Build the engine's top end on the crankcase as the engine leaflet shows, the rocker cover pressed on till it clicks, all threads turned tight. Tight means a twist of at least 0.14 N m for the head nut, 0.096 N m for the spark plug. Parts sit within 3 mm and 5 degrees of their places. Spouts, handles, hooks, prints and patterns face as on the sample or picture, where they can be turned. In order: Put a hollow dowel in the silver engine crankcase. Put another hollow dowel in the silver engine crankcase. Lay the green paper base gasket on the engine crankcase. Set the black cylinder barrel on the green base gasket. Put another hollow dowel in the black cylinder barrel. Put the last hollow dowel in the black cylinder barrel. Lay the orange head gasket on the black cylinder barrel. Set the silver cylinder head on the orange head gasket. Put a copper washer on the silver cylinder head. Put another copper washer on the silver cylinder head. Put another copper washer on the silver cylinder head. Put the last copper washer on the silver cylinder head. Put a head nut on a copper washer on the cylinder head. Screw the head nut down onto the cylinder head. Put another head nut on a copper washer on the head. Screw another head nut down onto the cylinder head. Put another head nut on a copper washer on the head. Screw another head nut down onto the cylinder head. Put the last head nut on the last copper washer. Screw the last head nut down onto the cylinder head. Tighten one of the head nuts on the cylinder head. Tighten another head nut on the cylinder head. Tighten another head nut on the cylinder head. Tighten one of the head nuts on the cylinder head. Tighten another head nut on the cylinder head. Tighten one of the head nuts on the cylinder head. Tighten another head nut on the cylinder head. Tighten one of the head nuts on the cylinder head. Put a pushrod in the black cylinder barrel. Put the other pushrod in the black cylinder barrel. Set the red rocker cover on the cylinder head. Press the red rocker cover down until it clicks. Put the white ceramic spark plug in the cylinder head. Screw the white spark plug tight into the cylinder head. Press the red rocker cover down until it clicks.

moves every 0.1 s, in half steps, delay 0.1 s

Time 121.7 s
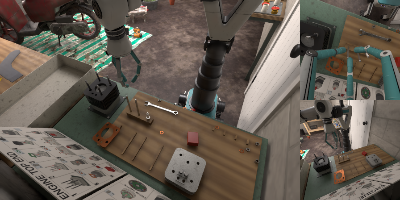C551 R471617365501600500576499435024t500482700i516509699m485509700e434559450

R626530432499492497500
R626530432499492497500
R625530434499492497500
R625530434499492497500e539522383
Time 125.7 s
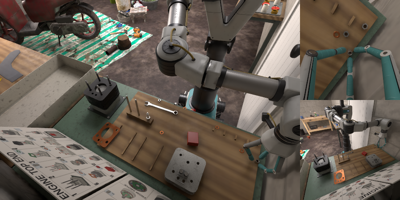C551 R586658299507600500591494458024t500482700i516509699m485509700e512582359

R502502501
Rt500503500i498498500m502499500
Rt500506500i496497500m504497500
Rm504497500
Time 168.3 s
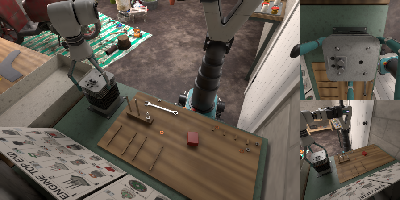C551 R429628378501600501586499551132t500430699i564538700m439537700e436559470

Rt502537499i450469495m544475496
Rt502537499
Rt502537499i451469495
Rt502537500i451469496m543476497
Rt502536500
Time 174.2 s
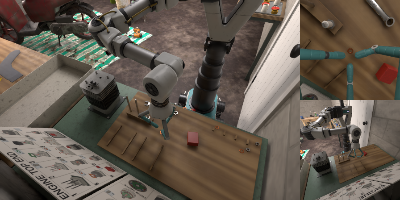C551 R500658332500600500597500475024t500482667i516509668m484509667e447583407

R502512501
R502528501
R504546502
R504554502
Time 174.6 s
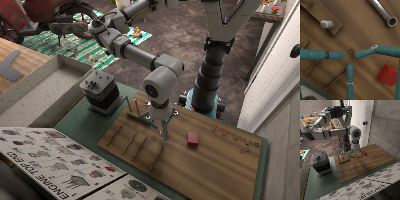C551 R499661332500600500597500475024t500482667i516509668m484509667e447583407

R504548502
R504536502
R502520501
hold
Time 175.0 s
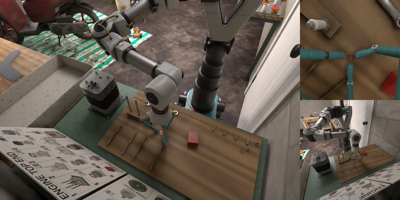C551 R500668332500600500597500475024t500482667i516509668m484509667e448587408

hold
Rt500502501i498499500m502499500
Rt500504501i496497500m504498500
R504502502
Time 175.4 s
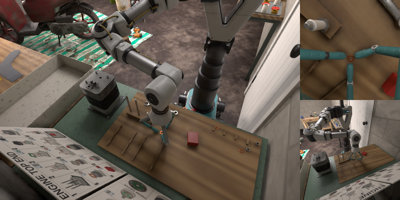C551 R499669332500600500597500475022t500483666i515509667m485509667e448588408

Rt500504501i496498500m504498500
Rt500504501i496498500m504498500
Rt500500501i499500500m501499500
Rt500500499i497498498m503498498
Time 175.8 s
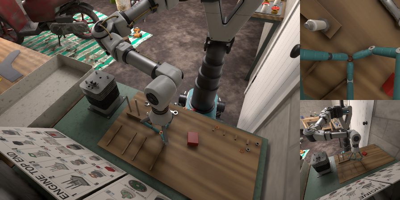C551 R499669332500600500597500475011t500489666i511506667m489506667e448588408

Rt500501498i496498497m504498497
Rt500503499i495497498m505497498
hold
Ri495497498m505497498
Rt500503499i494497497m506497497
hold
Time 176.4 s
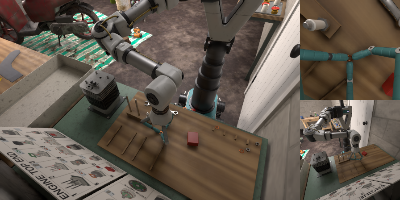C551 R500669332500600500597500475010t500489665i510505667m490506667e448588408

hold
R504494502
R504484502
R502470501e494482499
R501456503
R495438504t500505498
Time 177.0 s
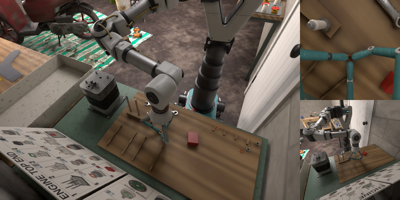C551 R500666332500600500597500475010t500489666i510505667m490506667e448587408

R488426510502502501500
R473420517
R458420525
R448422529
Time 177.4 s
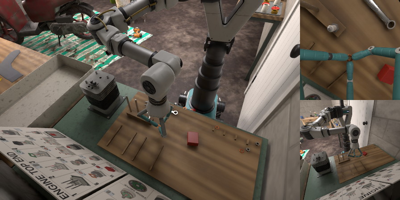C551 R497655334500600500597500474010t500489666i510506667m490506667e446582409

R442422533
R442424533500502500500
R441426535
R439430536
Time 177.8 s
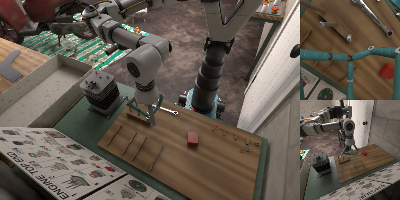C551 R487643339500600500596500473010t500489666i510506667m490506667e441575417

R436434536
R432438539e479462561
R431442541
R429446542
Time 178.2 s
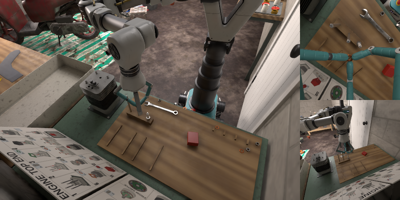C551 R476633345500600500596500473010t500489666i510506667m490506667e437570426

R426452542502502501500
R420458544
R420462544
R420466546
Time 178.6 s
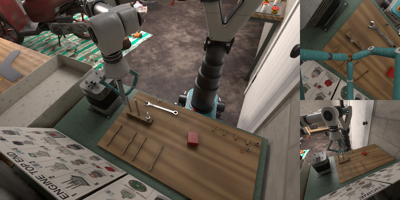C551 R464625351500600500596500472010t500489666i510506667m490506667e435565436

R419468548499502502500t500505496m505496497
R419470548
R417470547
R418470545
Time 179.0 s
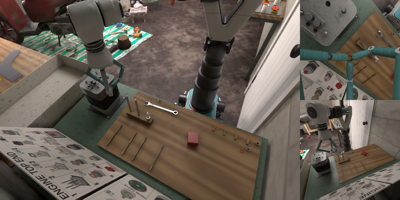C551 R450621359500600500596500472010t500489665i510506667m490506667e434563447

R418470545
R420470546
R419470548
R419470548502502501500
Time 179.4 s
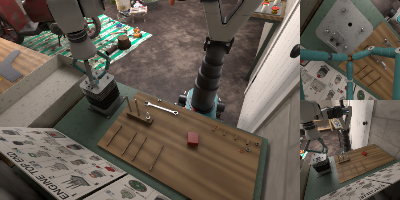C551 R436616366500600500596500471010t500489665i510506667m490506667e434561456

R420474546
R432492539
R446512530
R467524519
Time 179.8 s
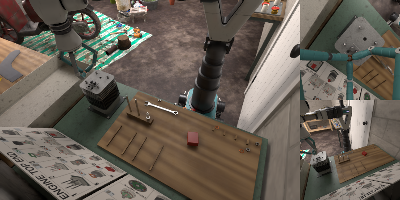C551 R424614373500600500596500471010t500489665i510506667m490506667e435559462

R485526512499500502500
R497518505
hold
hold
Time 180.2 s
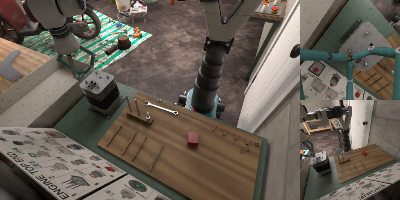C551 R420618375500600500596500471010t500489665i510506667m490506667e435560465

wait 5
R504496500
hold
hold
R504504502
R504512502498500499500
R504526502
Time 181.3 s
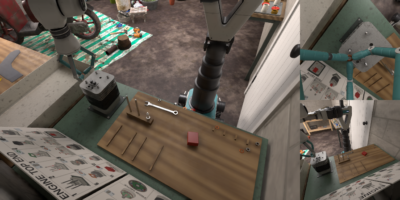C551 R421618375499600500596501471010t500489665i510506667m490506667e435560465

R504534500
R504534500
R504528500
R502518501
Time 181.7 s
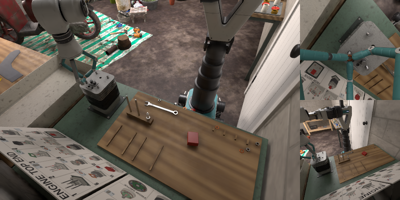C551 R421623375500600499596500471010t500489665i510506667m490506667e435560466

Rt500504498i494496497m506496497
R503502499
R504500500
R505500503
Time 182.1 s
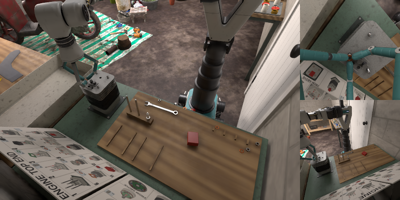C551 R421626375500600499596500471010t500489665i510505667m490505667e435560466

hold
R503500504
hold
R502500501
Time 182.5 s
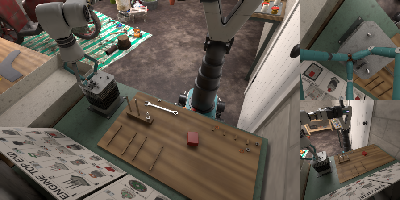C551 R421626375500600499596500471010t500489665i510505667m490505667e435560466

R502500501
R502504501
R502506501
R502510501
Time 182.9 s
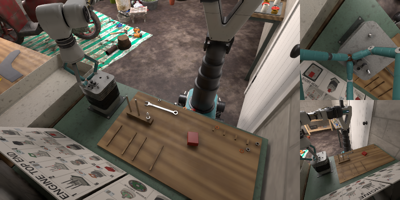C551 R421627375500600499596500471010t500489665i511505667m490505667e435561466

R502510501
R502508501
hold
hold
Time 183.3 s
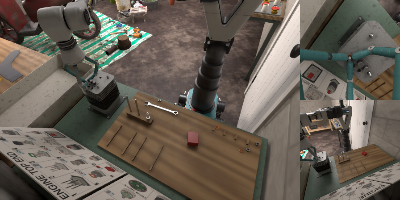C551 R421629375500600499596500471010t500489665i511505667m490505667e435561466

hold
Rt500503499i495497498m504497498
Rt500501499i498499499m502499499
Rt500499500i501500500m499500500
Rt500498500i501501500m499501500
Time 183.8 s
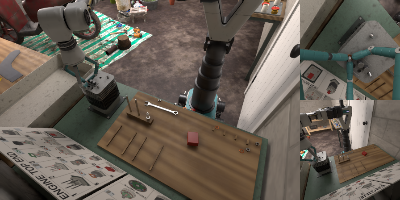C551 R421629375500600499596500471010t500489666i511505667m490505667e435561466

Rt500497500i502501500m498501500
Rt500495501i505503500m495503500
Ri504503500
Rt500497501
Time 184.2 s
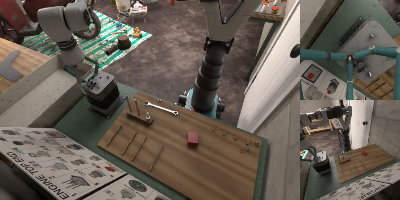C551 R421629375500600499596500471016t500486666i513507667m488507667e435561466

R504494502t500498501
R504486502
R504476502
R503468499
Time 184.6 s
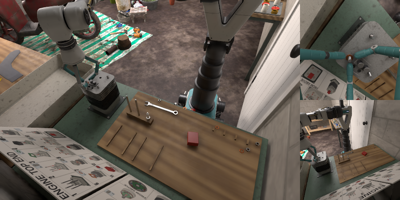C551 R421628375500600499596500471023t500482667i515509667m485508667e435561466

R503466499
R502474501
R504484502502500501500
hold
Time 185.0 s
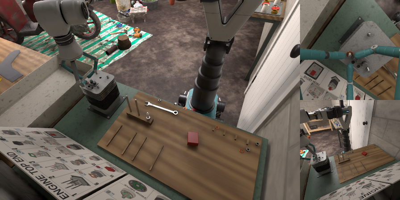C551 R421624375500600499596500471023t500482667i515509667m485509667e435560466

hold
hold
R506478501
R515464497
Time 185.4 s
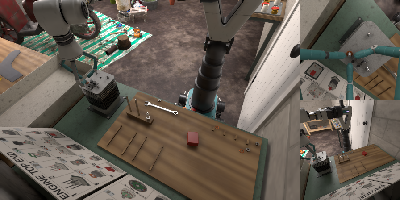C551 R421624375500600500596500471023t500482667i515509667m485509667e435560466

R550464481500496500500
R588480465500494500500e494498468
R619498454500492500500
R633510448500492500500
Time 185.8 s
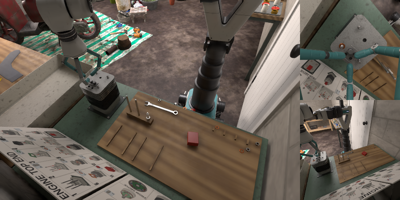C551 R429619371500600500596500472023t500482667i515509667m485509667e435560463

R639516446500490500500
R639518446501490498500
R640520444501490498500
R639520446499490497500
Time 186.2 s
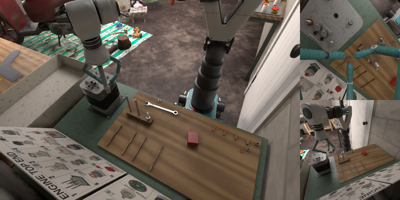C551 R451622362499600500597501478023t500482667i515509667m485509667e434562453

R639520446498490499500e508516412
R641520447498490499500e512514403
R640520444500492500500
R639522446500492500500
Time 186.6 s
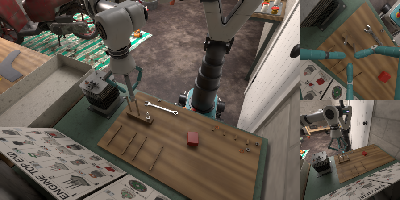C551 R473626353500600500599500483023t500482667i515509667m485509667e435565438

R639524446500490500500
R638526448498490499500
R638528448498490499500
R636532447499490497500e556526389
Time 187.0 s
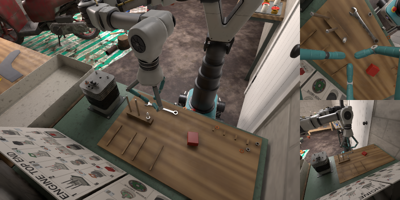C551 R495630344499600500599501488023t500482667i515509667m485509667e440569418

R636536447501490498500e561526392
R636538447500490500500e566524395
R636542447498492499500
R636542447498492499500
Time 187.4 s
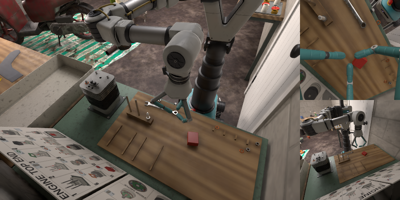C551 R516636335500600501600500494023t500482667i515509667m485509667e450573399

R633544448498490499500
R633544448498490499500
R633544448498490499500
R633544448498490499500
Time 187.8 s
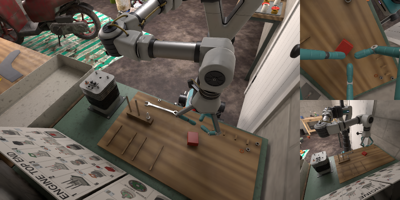C551 R538644326500600501600500499023t500482667i515509667m485509667e464578383

R633544448498490499500
R635544449498490499500
R632544450498492499500
R627542451497492501500e615514448
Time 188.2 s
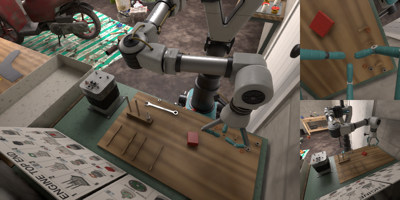C551 R559651317500600501600500504023t500482667i515509667m485509667e482583370

R605534458497492501500
R581524470
R548514482
hold
